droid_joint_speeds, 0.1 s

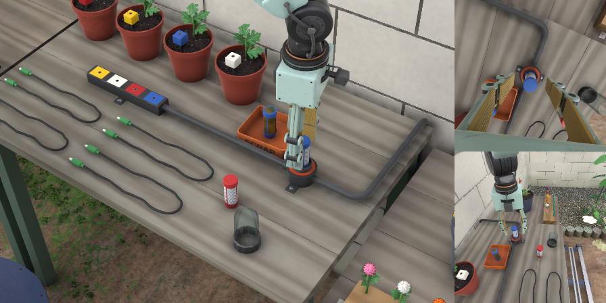R joints -39 53 86 0 41 -154, 723 561 104, 0 0 -100, 22 -98 0, 82. Torso joints 162. Camera 1289 -446 1254, -43 56 -71, 82 57 -4

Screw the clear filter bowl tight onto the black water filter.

[0.00, -0.07, 0.00, 0.00, 0.07, 0.00, 0.54, 0.000]
